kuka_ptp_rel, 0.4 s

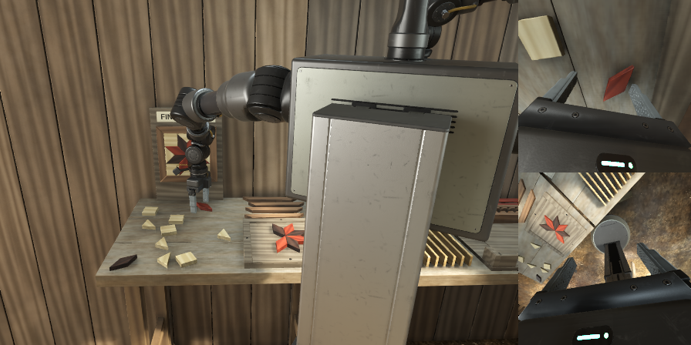R joints 131 0 -88 121 -68 36 -142, 317 13 453, 0 0 -100, 0 -100 0, 110. L joints 60 68 -98 52 -54 12 -1, 388 708 29, 0 0 -100, 98 17 0, 95. Torso joints 862. Base. Camera -673 -91 654, 83 43 -35, 46 -89 2

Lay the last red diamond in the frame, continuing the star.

L: PTP_REL {A1 -0.85, A2 -0.77, A3 -0.10, A4 -1.35, A5 0.77, A6 0.63, A7 -0.21}
